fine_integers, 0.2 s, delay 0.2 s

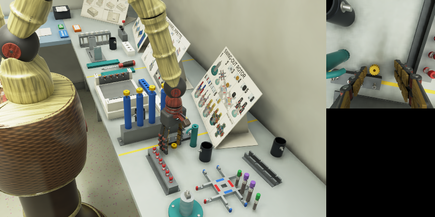R 517 -152 23, 0 0 -100, -96 -26 0, 66. Base. Camera 121 -1007 886, 31 75 -59, 93 -36 3
51714,-15167,2334,-24957,19063,26,6602,0,0,0

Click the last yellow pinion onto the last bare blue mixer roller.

51739,-15161,2128,-24960,19065,41,2601,3,-14,-2
